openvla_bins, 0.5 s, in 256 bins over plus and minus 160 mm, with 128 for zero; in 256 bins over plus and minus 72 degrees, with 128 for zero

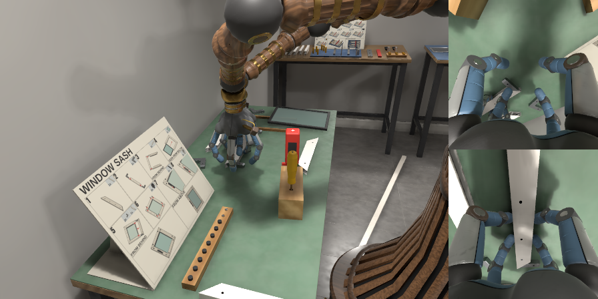R 67 -8 1394, 6 89 46, 46 39 -80, 58, tips 0 -40 175, 38 1 174, 1 37 174, -38 -2 175. L 42 32 1169, 6 88 46, -22 46 -86, 89, tips 0 57 178, 52 0 179, 0 -52 178, -54 0 179. Base. Camera 653, -6 -89 -46

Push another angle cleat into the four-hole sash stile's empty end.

128 127 128 128 128 128 120 128 121 130 141 128 132 128 141 132 115 128 132 128 128 128 128 128 128 109 128 126 129 129 128 129 128 127 129 128 128 129 128 128 128
